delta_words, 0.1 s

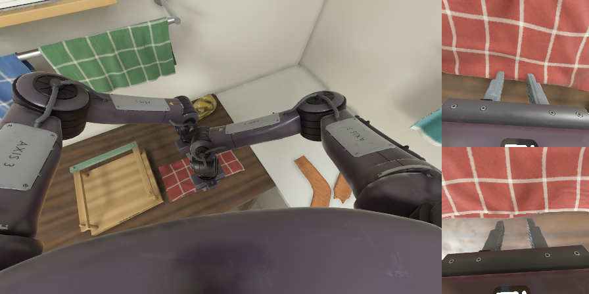R -43 695 221, 1 100 1, 89 -1 46, 39. L -113 694 358, 0 100 -1, -89 0 -46, 38. Base. Head -8 60. Camera 1507, 0 87 49, 100 0 0

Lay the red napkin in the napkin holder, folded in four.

R down 8 tipaway 0 L down 9 tipaway 0 B500500500
